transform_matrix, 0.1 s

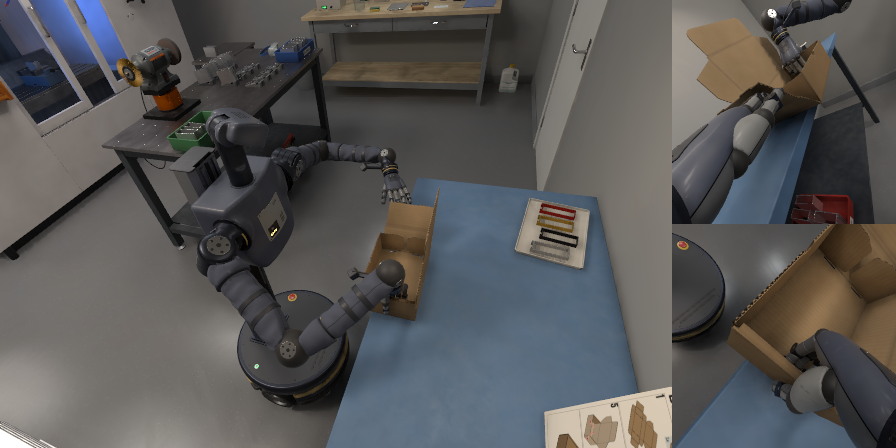R 520 -122 848, 1 -33 -94, -11 94 -33, 5, tips 17 42 123, 20 62 125, 5 61 124, -12 58 121, -28 60 110. L 436 320 861, 20 -43 -88, -37 80 -47, 28, tips 55 -104 74, 27 -143 97, 4 -151 105, -17 -145 97, -40 -123 85. Base. Camera 691 -714 1783, -33 66 -67, 93 34 -12
right matrix: -0.994 -0.110 0.015 0.520 -0.109 0.937 -0.332 -0.122 0.023 -0.332 -0.943 0.848; gripper: 0.005; thumb: 0.017 0.042 0.123; index: 0.020 0.062 0.125; middle: 0.005 0.061 0.124; ring: -0.012 0.058 0.121; little: -0.028 0.060 0.110
left matrix: -0.909 -0.367 0.198 0.436 -0.417 0.802 -0.428 0.320 -0.002 -0.472 -0.882 0.861; gripper: 0.028; thumb: 0.055 -0.104 0.074; index: 0.027 -0.143 0.097; middle: 0.004 -0.151 0.105; ring: -0.017 -0.145 0.097; little: -0.040 -0.123 0.085
base: 0.000 0.000 0.000

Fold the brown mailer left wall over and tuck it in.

right matrix: -0.994 -0.109 0.016 0.520 -0.107 0.927 -0.358 -0.122 0.024 -0.358 -0.933 0.846; gripper: 0.000; thumb: 0.018 0.073 0.105; index: 0.020 0.044 0.119; middle: 0.004 0.053 0.122; ring: -0.012 0.055 0.120
left matrix: -0.939 -0.299 0.170 0.451 -0.344 0.817 -0.463 0.296 0.000 -0.493 -0.870 0.878; gripper: 0.029; index: 0.026 -0.144 0.096; middle: 0.004 -0.154 0.101; ring: -0.018 -0.145 0.097; little: -0.040 -0.124 0.085
